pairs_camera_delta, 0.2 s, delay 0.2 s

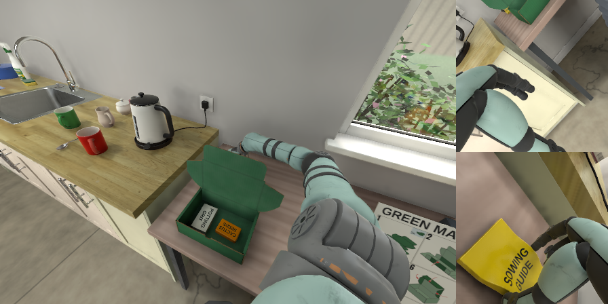R 22 56 862, 2 71 71, -87 -33 35, 41, tips 12 2 103, 13 74 103, 5 37 53. L -477 384 219, -6 78 62, -49 51 -70, 75, tips 13 4 104, 18 -83 106, 4 -83 105. Base. Head -47 35. Camera 1424, 6 -78 -62

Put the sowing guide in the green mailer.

R: position x=+1 y=-11 z=-8 rotation rx=-0.1 ry=+0.1 rz=+0.2 grip=-3 thumb thumb_x=+1 thumb_y=+3 thumb_z=+0 index index_x=+0 index_y=-3 index_z=+0 middle middle_x=+0 middle_y=+0 middle_z=+1 | L: position x=+0 y=+0 z=+0 grip=+1 thumb thumb_x=+0 thumb_y=+0 thumb_z=+0 index index_x=+0 index_y=+0 index_z=+0 middle middle_x=+0 middle_y=+0 middle_z=+0 | base forward=+0 left=+0 turn_left=+0.0
